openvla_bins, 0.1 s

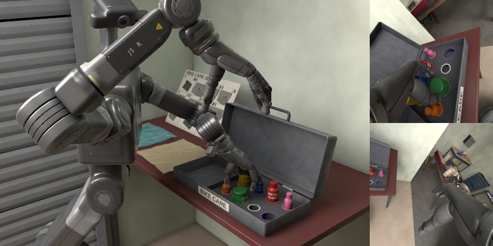R 98 -32 813, 2 94 34, 100 -3 1, 96, tips 15 -12 123, 21 106 124, 4 106 125, -13 107 122, -28 104 102. L 186 207 1341, 4 91 42, -98 -5 20, 60, tips 15 -9 125, 24 -84 125, 6 -84 126, -9 -41 66, -21 -39 59. Base. Camera 736, -2 -94 -34

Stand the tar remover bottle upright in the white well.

128 128 128 128 128 128 255 128 128 128 128 128 128 128 128 128 128 128 128 128 128 128 126 113 129 124 131 130 159 128 128 128 128 128 128 128 128 128 128 128 128 128 128 128 128 128 128
